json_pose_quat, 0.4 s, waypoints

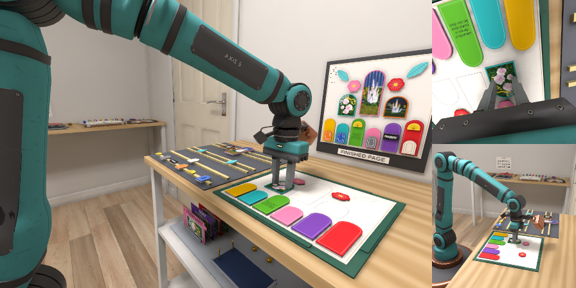R 448 -479 18, 0 0 -100, 58 81 0, 32. Base. Camera -111 -457 249, 93 29 -23, 30 -96 1
{"arm": {"position": [0.448, -0.479, 0.018], "rotation": [0.001, -0.305, -0.952, -0.001], "gripper": 0.032}, "base": [0.000, 0.000, 0.000]}

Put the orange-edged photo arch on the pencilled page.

{"arm": {"position": [0.573, -0.398, 0.050], "rotation": [0.000, -0.301, -0.954, -0.001], "gripper": 0.070}}
